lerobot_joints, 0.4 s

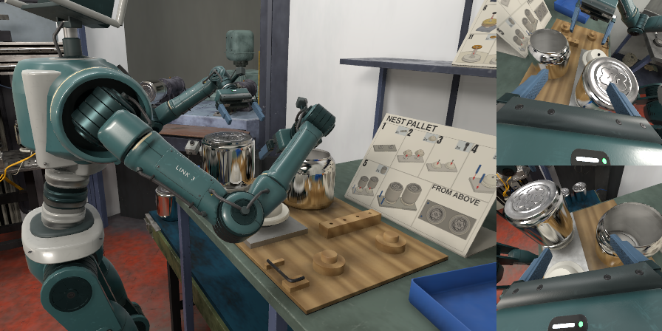R joints 43 33 -21 93 -88 88 -49, 511 -134 199, 9 81 -57, 99 -10 1, 110. L joints 54 31 -29 90 -82 86 -44, 516 93 252, 3 -84 -54, -100 -5 2, 110. Torso joints 458. Base. Camera -56 -995 497, 45 84 -31, 88 -47 0
{"right_j1.pos": 43.3, "right_j2.pos": 33.1, "right_j3.pos": -21.5, "right_j4.pos": 92.7, "right_j5.pos": -87.6, "right_j6.pos": 87.5, "right_j7.pos": -49.2, "right_grip.pos": 100, "left_j1.pos": 54.2, "left_j2.pos": 31.3, "left_j3.pos": -29.4, "left_j4.pos": 89.5, "left_j5.pos": -81.7, "left_j6.pos": 85.9, "left_j7.pos": -43.9, "left_grip.pos": 100, "t1.pos": 457.6, "forward.pos": 0.0, "left.pos": 0.0, "turn_left.pos": 0.0}

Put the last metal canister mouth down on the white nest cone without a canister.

{"right_j1.pos": 54.6, "right_j2.pos": 30.9, "right_j3.pos": -25.3, "right_j4.pos": 73.8, "right_j5.pos": -92.1, "right_j6.pos": 90.7, "right_j7.pos": -54.4, "right_grip.pos": 100, "left_j1.pos": 62.8, "left_j2.pos": 19.5, "left_j3.pos": -37.7, "left_j4.pos": 73.0, "left_j5.pos": -94.6, "left_j6.pos": 82.5, "left_j7.pos": -43.9, "left_grip.pos": 100, "t1.pos": 458.2, "forward.pos": 0.0, "left.pos": 0.0, "turn_left.pos": 0.0}
